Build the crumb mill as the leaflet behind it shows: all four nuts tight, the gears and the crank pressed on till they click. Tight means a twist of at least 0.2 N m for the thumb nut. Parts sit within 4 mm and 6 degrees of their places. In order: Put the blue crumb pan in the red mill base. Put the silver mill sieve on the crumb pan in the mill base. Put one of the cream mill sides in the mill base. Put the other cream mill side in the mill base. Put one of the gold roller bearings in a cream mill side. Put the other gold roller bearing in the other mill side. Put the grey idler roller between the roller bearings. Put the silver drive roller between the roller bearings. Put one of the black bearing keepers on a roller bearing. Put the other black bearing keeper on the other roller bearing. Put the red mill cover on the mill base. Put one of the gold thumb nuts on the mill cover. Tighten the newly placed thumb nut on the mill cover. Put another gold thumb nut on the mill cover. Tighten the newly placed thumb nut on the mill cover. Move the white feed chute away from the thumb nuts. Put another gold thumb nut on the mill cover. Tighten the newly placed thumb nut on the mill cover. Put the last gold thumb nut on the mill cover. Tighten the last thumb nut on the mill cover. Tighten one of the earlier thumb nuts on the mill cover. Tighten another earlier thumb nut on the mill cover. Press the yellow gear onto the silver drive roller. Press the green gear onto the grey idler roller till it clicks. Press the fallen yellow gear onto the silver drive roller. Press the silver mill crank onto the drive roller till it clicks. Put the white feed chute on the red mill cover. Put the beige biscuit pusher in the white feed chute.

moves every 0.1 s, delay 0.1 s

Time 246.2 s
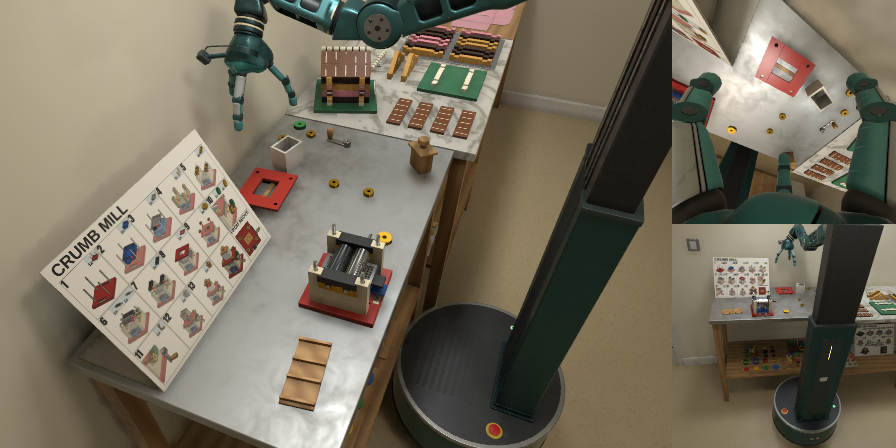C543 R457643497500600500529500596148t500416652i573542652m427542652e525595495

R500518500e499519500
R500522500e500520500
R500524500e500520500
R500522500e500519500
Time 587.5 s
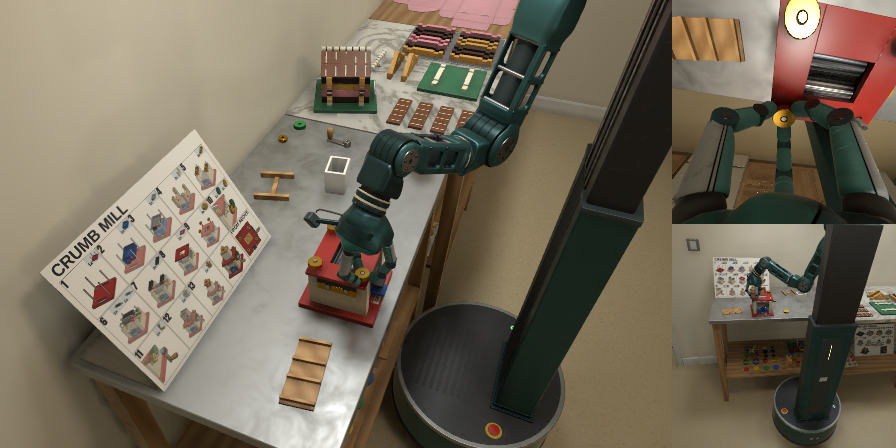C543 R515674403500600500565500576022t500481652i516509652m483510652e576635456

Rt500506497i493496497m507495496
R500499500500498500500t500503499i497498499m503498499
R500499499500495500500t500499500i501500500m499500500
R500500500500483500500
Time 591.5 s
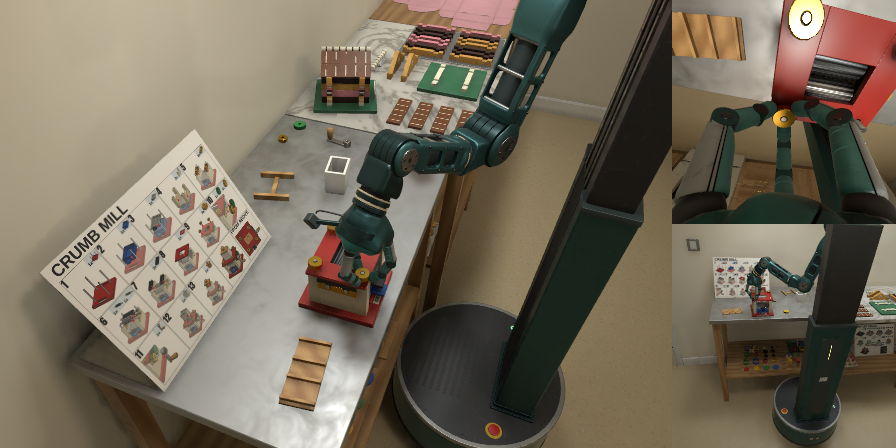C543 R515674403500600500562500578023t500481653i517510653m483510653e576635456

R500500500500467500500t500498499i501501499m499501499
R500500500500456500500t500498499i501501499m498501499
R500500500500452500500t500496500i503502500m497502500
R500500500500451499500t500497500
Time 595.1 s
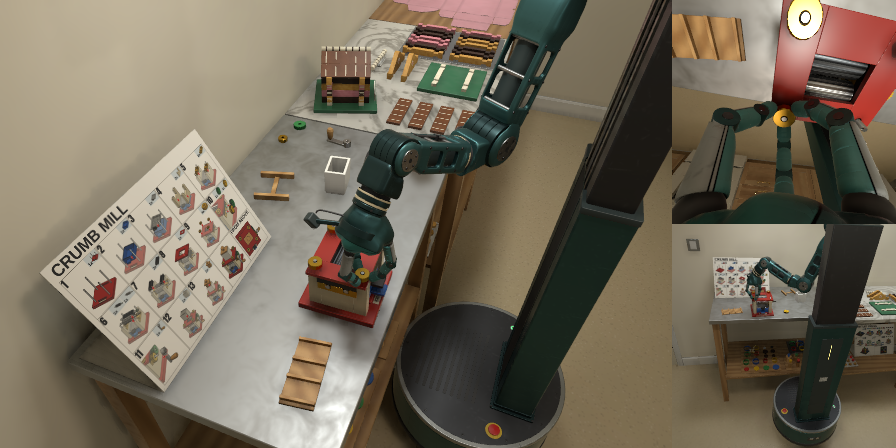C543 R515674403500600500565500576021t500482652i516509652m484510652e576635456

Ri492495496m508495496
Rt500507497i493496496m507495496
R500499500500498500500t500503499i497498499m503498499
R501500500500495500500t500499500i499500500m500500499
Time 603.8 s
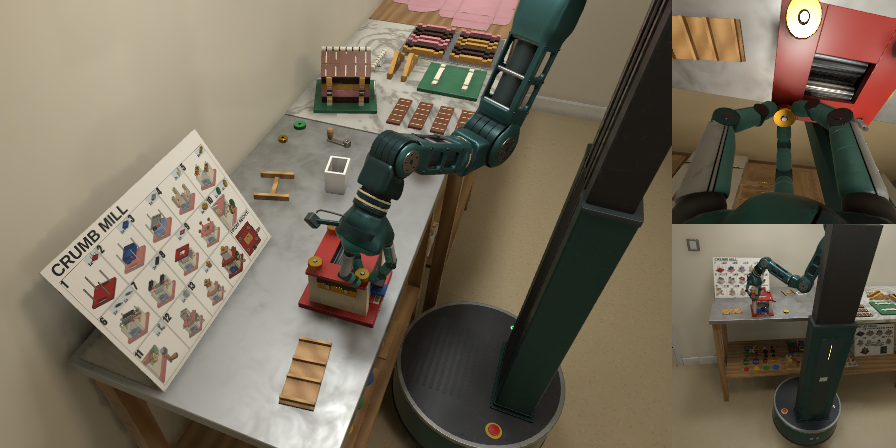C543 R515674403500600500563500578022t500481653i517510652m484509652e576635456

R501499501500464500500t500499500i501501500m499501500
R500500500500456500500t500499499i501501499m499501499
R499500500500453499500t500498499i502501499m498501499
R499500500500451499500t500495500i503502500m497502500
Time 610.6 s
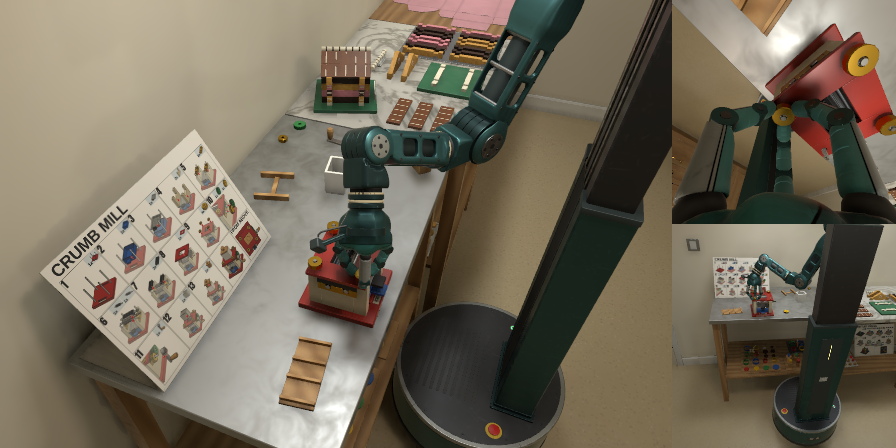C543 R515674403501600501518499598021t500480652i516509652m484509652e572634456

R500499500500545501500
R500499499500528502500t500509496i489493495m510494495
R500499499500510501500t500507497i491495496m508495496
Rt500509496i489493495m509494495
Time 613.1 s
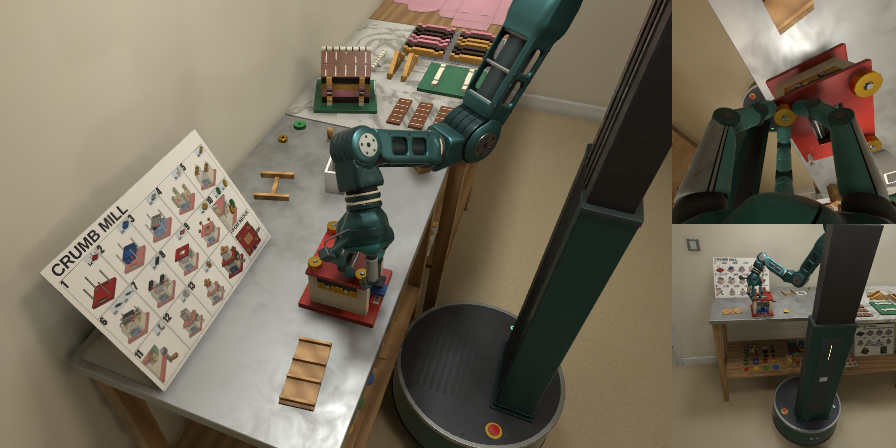C543 R515674403500600500473500596023t500481652i517510652m482510653e565631453

R500500500500502500500t500519491i479488487m525486486
R500500500500510500500
R500500500500519500500
R500500501500525500500t500516492
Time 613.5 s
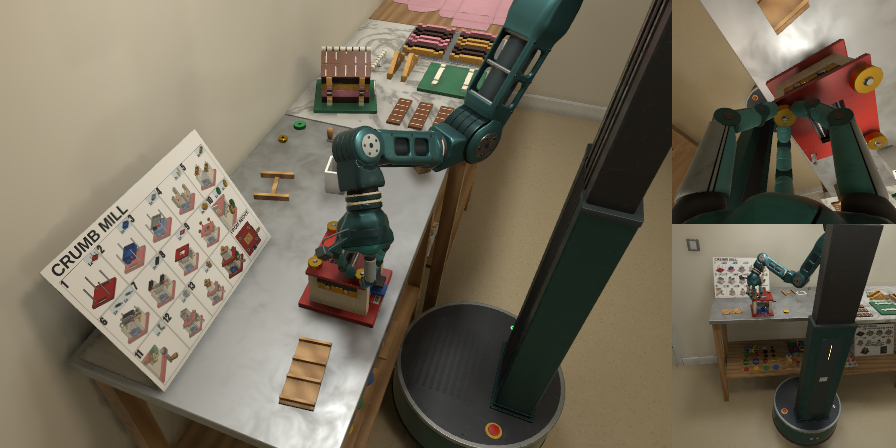C543 R515674403500600500488500599021t500483652i517510652m483510652e567632454

R500500501500527500500t500518490i477487485m525485484
R500500500500528500500t500520489i475486483m527484482
R500500500500529501500t500523486i472484480m529483479
R500499500500529501500t500522487
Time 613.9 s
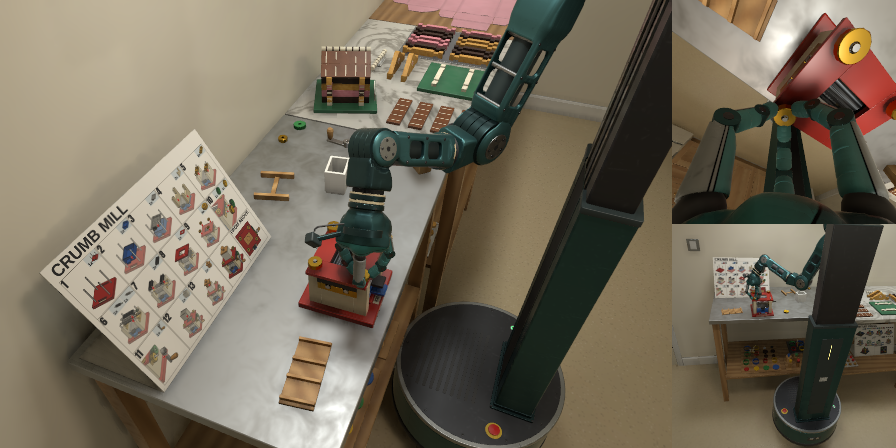C543 R515674403500600500529500596020t500483652i516509651m484509652e572634456

R500499500500528500500
R500499500500526500500
R500499500500522501500
R500499500500513501500
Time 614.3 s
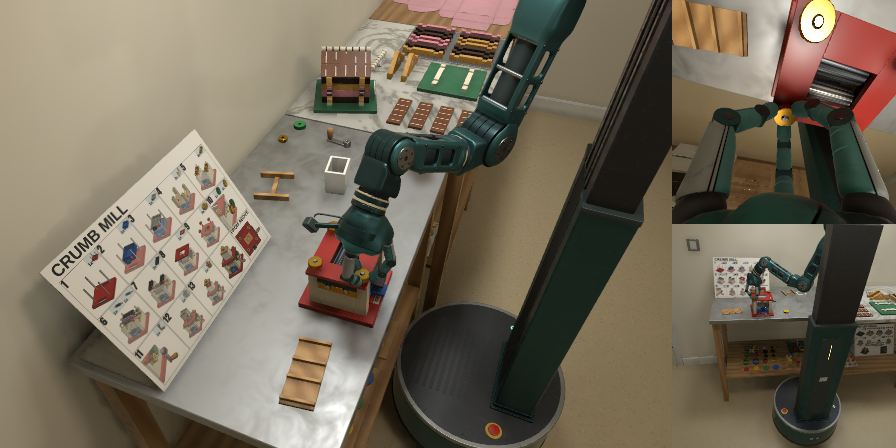C543 R515674403500600500561500579020t500483652i516509651m484509652e575635456

hold
R500499500500502500500
hold
hold
Rt500512495i485491492m516491492
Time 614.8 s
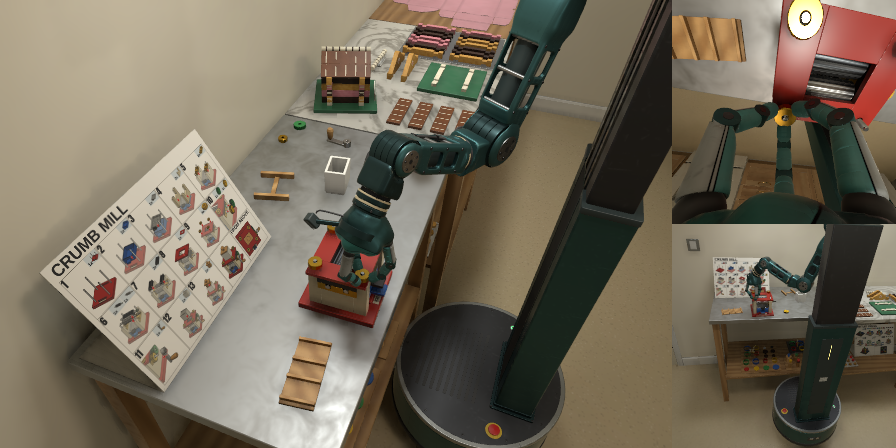C543 R515674403500600500564500577020t500483652i517510652m484509652e576635456

Rt500499500i499500500m501500500
Ri501500500m499500500
Rt500499500i501500500m499501500
Rt500499499i501501499m499501499
Rt500498499i502501499m499501499
Rt500496499i503502499m497502499
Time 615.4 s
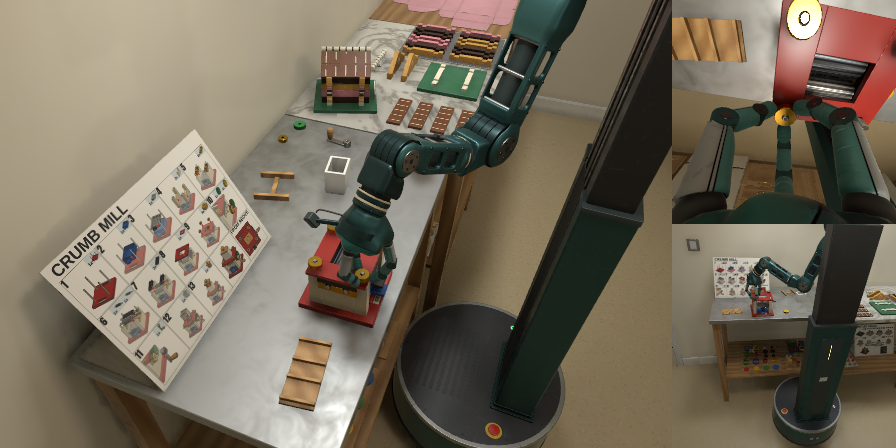C543 R515674403500600500565500576026t500480652i519511652m481511653e576635456

Rt500497500i502501500m498501500
Rt500497501m498501501
Rt500498501i500500501m499501500
R500500501500499500500t500498501i500500501
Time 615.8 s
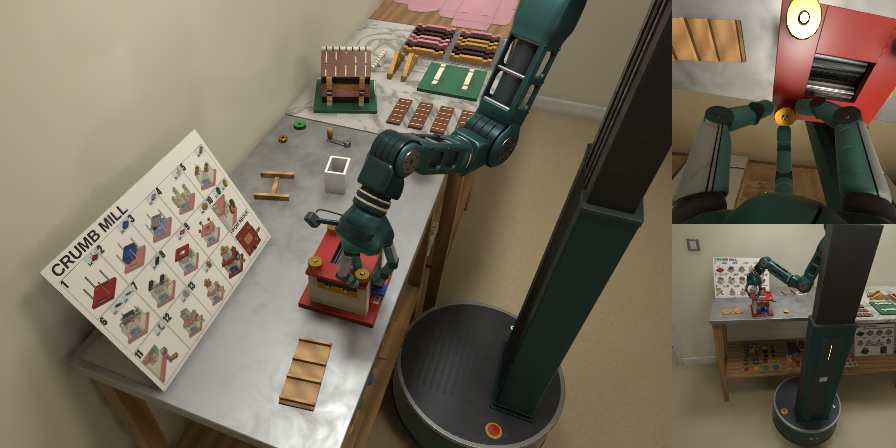C543 R515674403500600500565500576032t500476652i521512652m479512653e576635456

R500500501500497500500
R500500501500488500500
R500500501500474500500
R500500501500464500500i501500500
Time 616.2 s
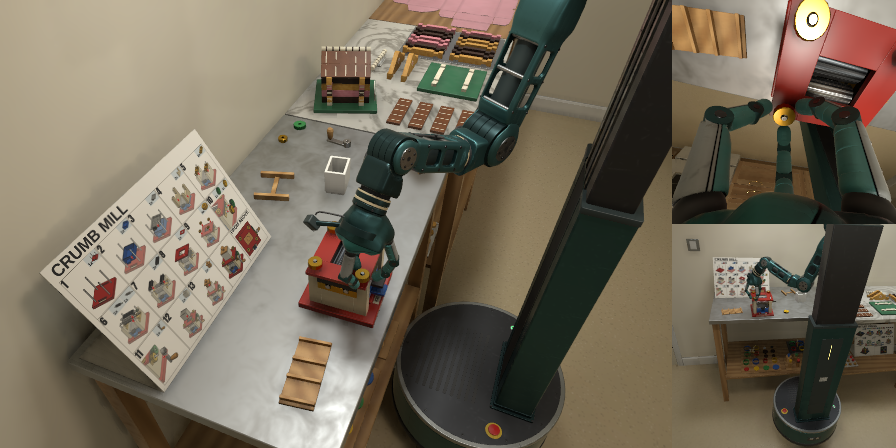C543 R515674403500600500548500588033t500475652i521512652m478513652e575635456

R500500500500459499500
R499500500500457499500
R499500500500457500500
R499500500499467500500
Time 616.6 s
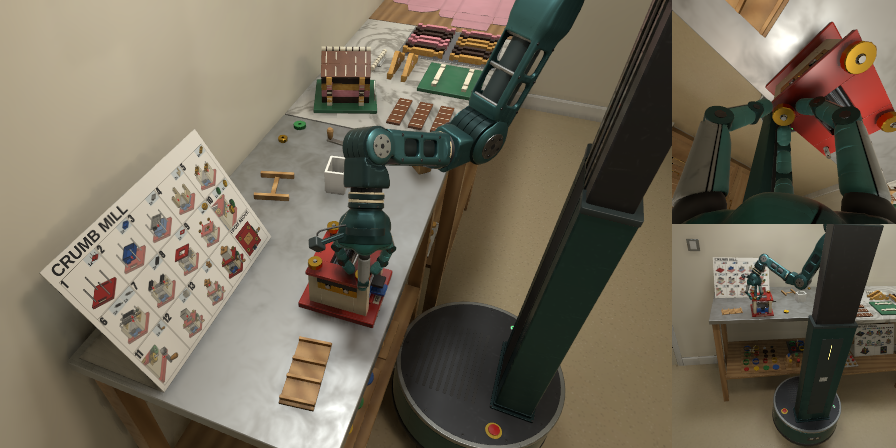C543 R515674403500600500487500599034t500475652i522513652m478513652e567632454

R500500500499484500500
hold
hold
Rt500505500i496498500m504498500
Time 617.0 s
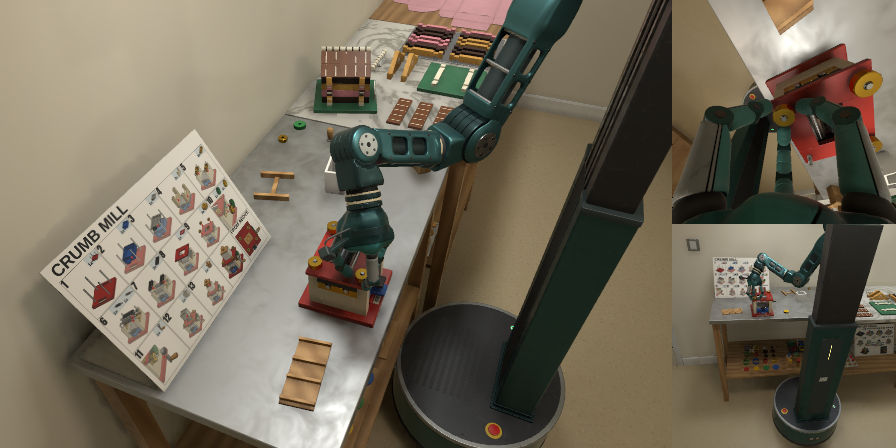C543 R515674403500600499473501596034t500475652i522513652m478512652e566631454

hold
Rt500505500i496498500
Rt500505500i496497500m504498500
Rt500500499i496497500m504498500
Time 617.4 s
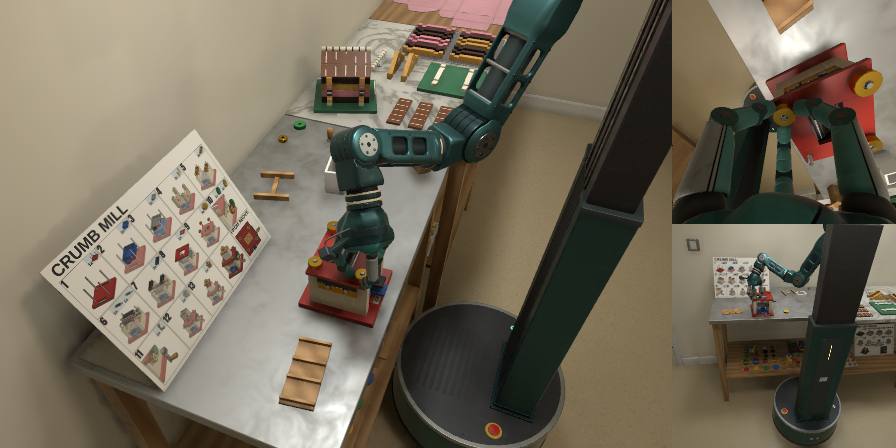C543 R515674403500600499473500596024t500480653i518510653m482510653e566631454

Rt500502499i498499499m501499499
Rt500511495i488493493m512493494
Rt500520490i477487485m522487486
Rt500525486i471483479m528483480
hold
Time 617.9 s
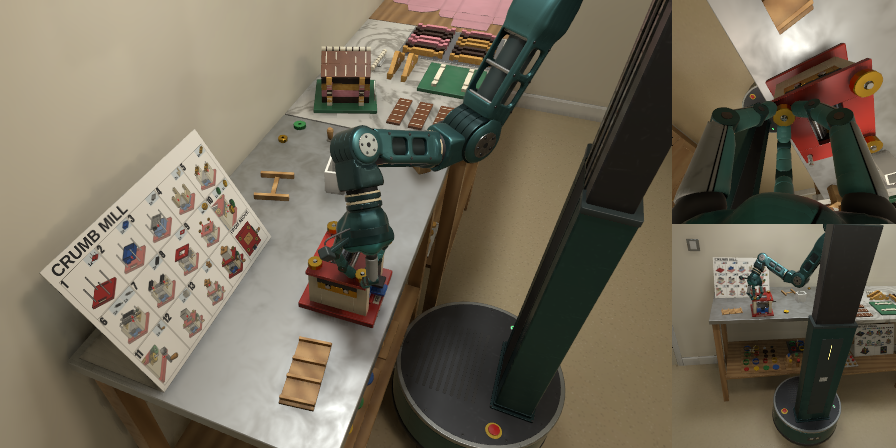C543 R515674403500600499473500596021t500482652i516509652m484509651e566631454

R500499500500505500500i472484480
R499499501500514500500
R500499501500522500500
R500499501500527500500
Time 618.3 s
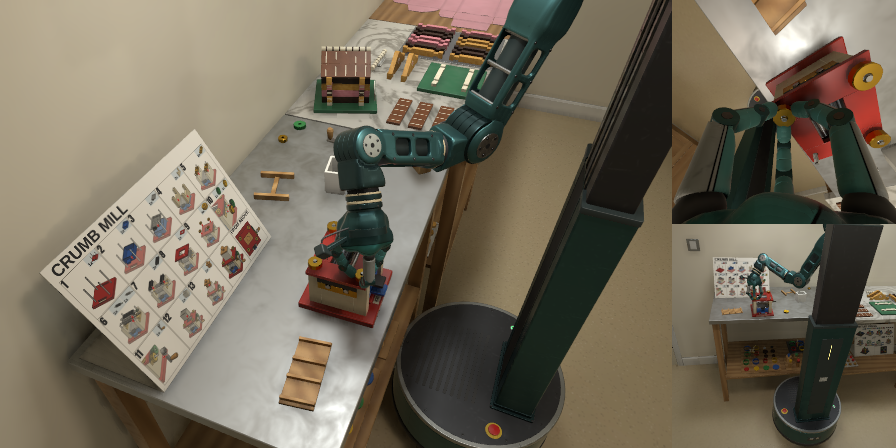C543 R515674403500600500492500600020t500482651i516509651m484509651e568632455

R500499501500528500500
R500499501500529500500
R500499500500529500500
R500499500500529501500
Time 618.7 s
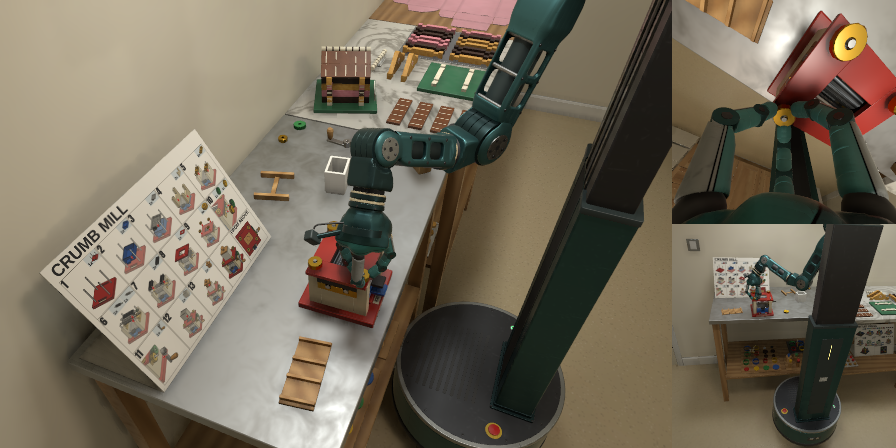C543 R515674403500600500533500594020t500482652i516509651m484509651e573634456

R500499501500528501500
R501499501500525500500
R502499501500518500500t500520489i473484481m529483480
hold
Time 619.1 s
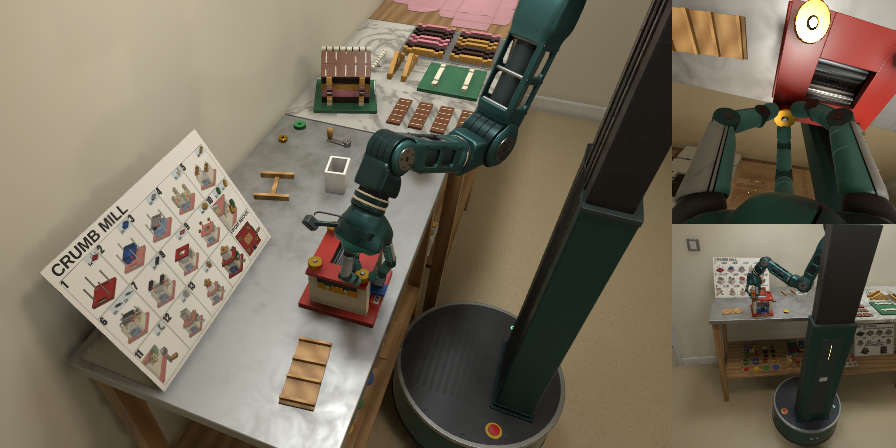C543 R515674403500600499564501577020t500484651i516509651m483510651e576635456

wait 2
Rt500511495i485492492m516491492
Rt500500499i499500500m501500500
Rt500499500i501500500m499500500
Rt500499500i501501500m499501500
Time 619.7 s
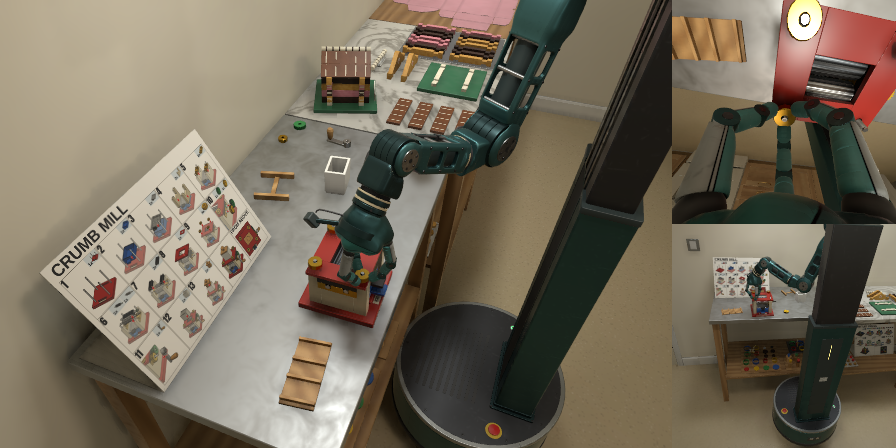C543 R515674403500600500564501577024t500481652i517510652m482510652e576635456

Rt500499499i501501499m499501499
Rt500498499i502501499m498501499
Rm498501500
Rt500499500
Rt500498501i501501501
Rt500497501i501501501
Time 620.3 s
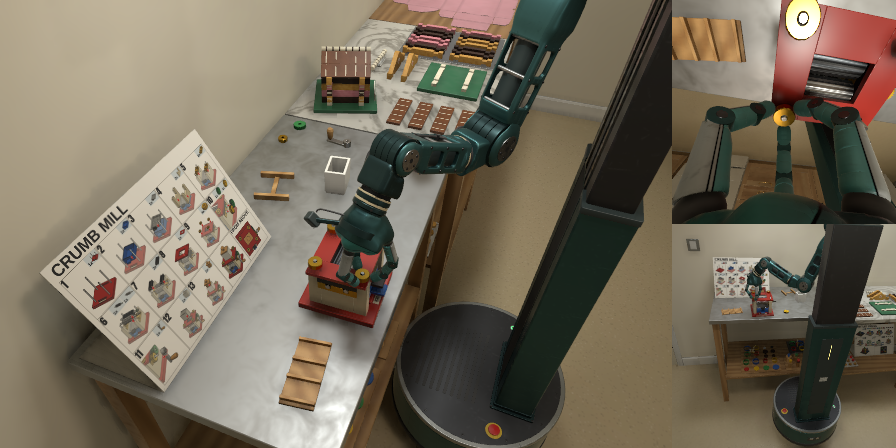C543 R515674403500600500565500576030t500477652i520512652m480512652e576635456

Ri502501501m499501500
hold
Rm499501501
hold
hold
R500501500
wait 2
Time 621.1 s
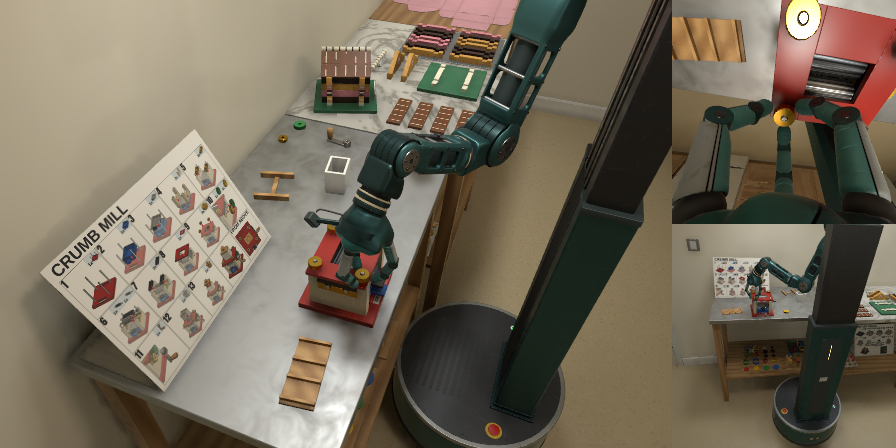C543 R515674403500600500565500576033t500476652i521512652m478513653e576635456

hold
R500489501
R499479503501500500500t500496501i503502501m498501500
R493479511504497501500
R487485522507493502500t500497500i502501500
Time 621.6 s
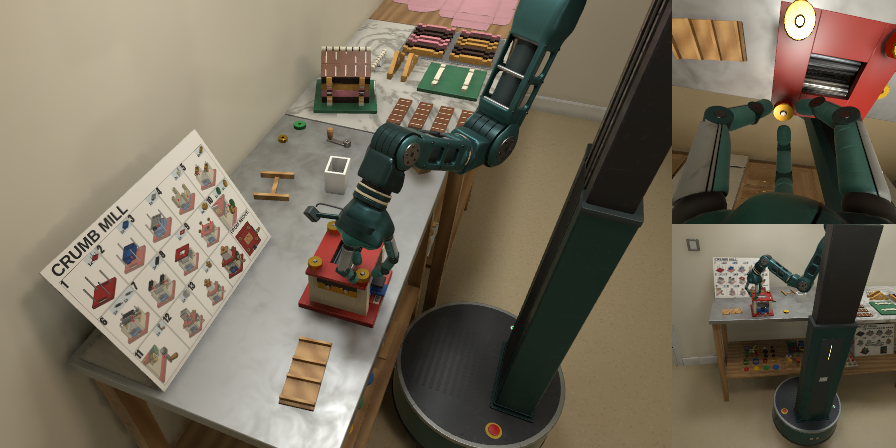C543 R514668405499600502563499577037t500473653i523513653m477513653e574635455

R483491531510489503500
R480496536511487504500
R478498538512487504500
R478499539512487504500
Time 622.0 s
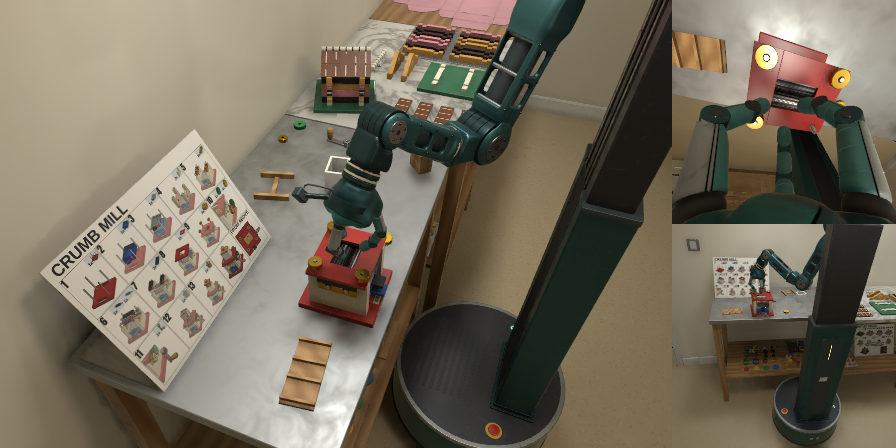C543 R506665418493599515551491586038t500472652i524514652m476514653e570634457

R479500539512486503500
R479501538512486503500
R479501537511486503500
R480500536511485503500
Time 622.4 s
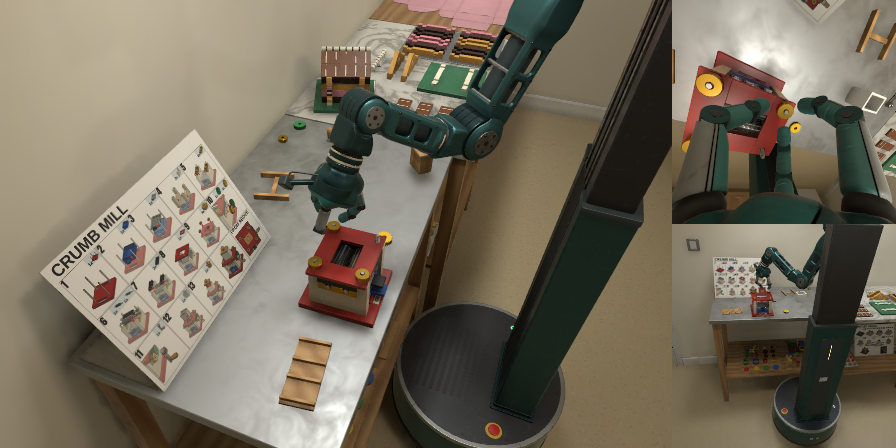C543 R496665436483594529533478592039t500472652i524514652m476514653e567633460

R481500535511485503500
R481501534510485503500
R481501534510485502500
R482500533510485502500
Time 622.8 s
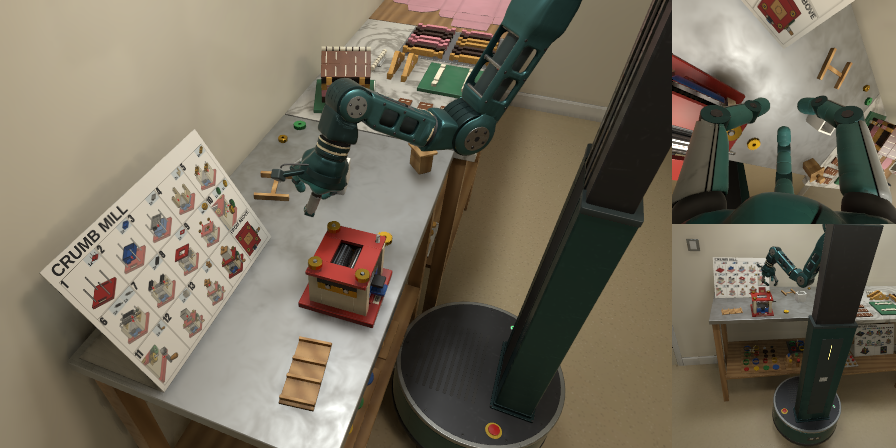C543 R486665453470587539510463592039t500472652i524514652m476514653e565633464

R483500531510485502500
R483500530510484502500
R484501529510484502500
R484500528509484501500
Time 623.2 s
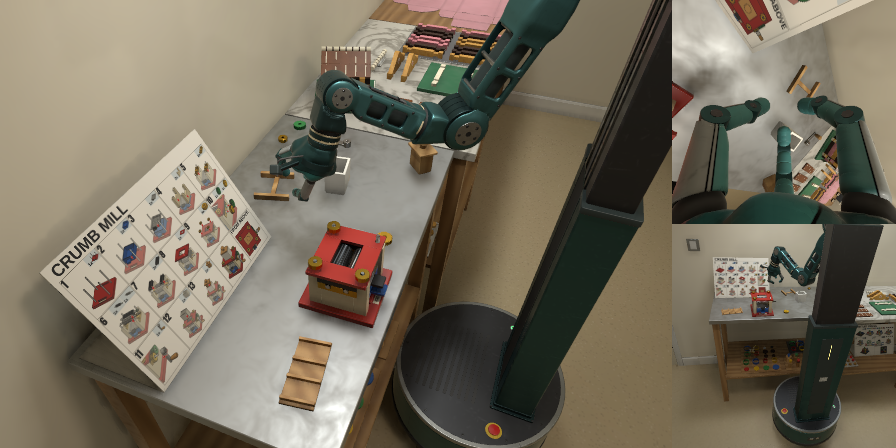C543 R480665465459581542493451587039t500472652i524514652m476514653e563632468

R485500526508484501500
R485500525508484501500
R487501524509484501500
R487500524508483500500
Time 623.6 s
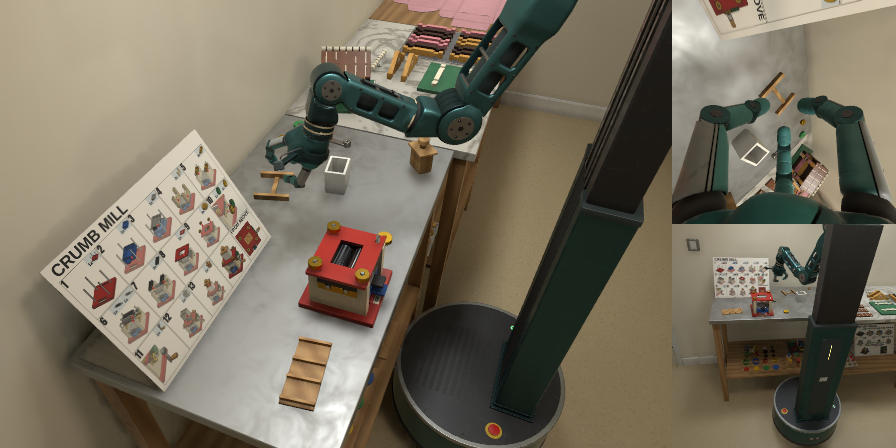C543 R472665476448575541474441576039t500472652i524514652m476514653e561631471

R488500522508483500500
R489500521508484500500
R489500520507484500500
R490500519507483500500
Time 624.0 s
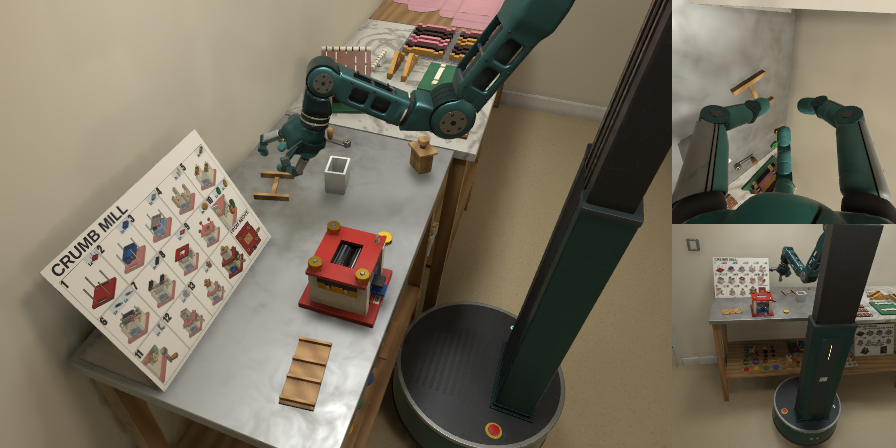C543 R467665486438570535456432559039t500472652i524514652m476514653e558630475

R491500518507483500500
R492500517507483499500
R492500516507483499500
R493500515507483499500
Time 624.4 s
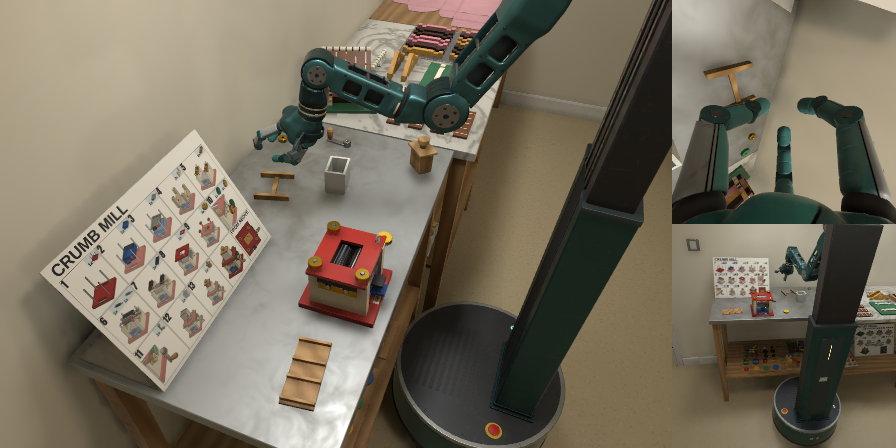C543 R463665493431568525443428539039t500472652i524514652m476514653e556629479

R494500514507483499500
R494500513506483499500
R495499514506483499500
R496499513507483499500
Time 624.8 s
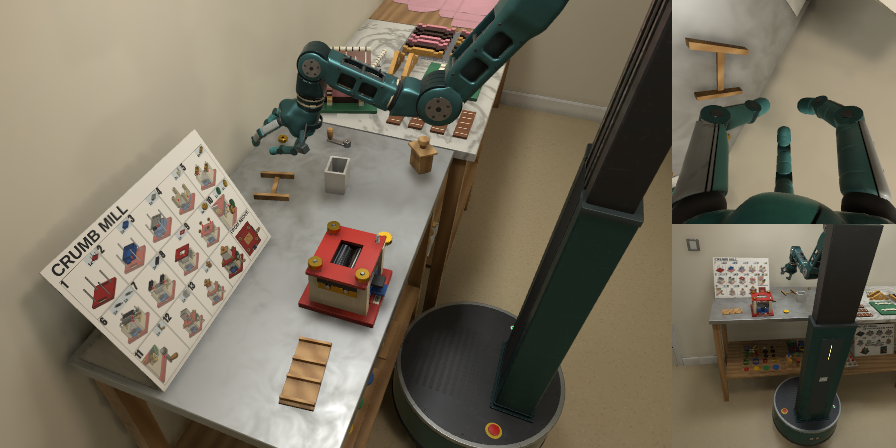C543 R460665499427567512435426516039t500472652i524514652m476514653e554627483

R497499512507483499500
R497499512506483499500
R497499512506483498500
R498498512506483498500
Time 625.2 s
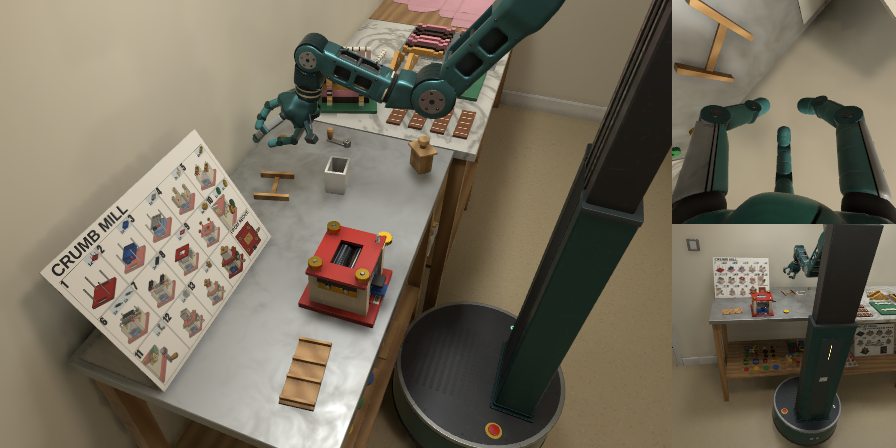C543 R458665504426567499433426491039t500472652i524514652m476514653e551625486

R499498511506483498500
R500498511506484498500
R500497511507484498500
R501497512507483498500
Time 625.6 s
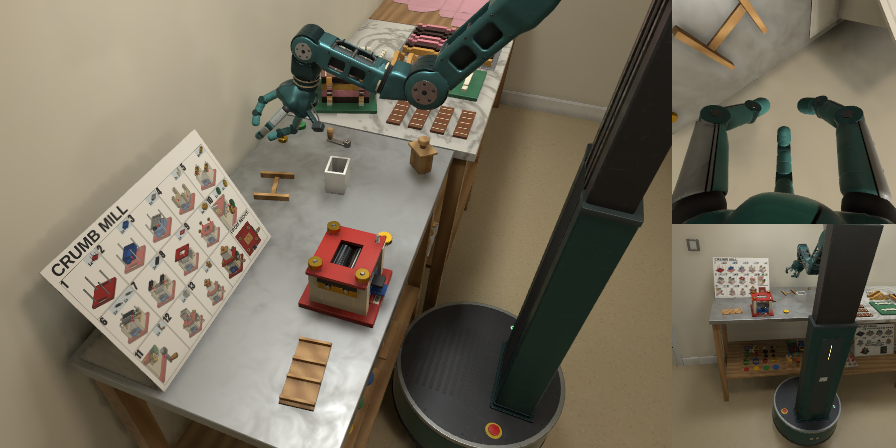C543 R458664509430570487436430468039t500472652i524514652m476514653e548622490

R501497512506483497500
R502497511506484497500
R501498506504490499500
hold
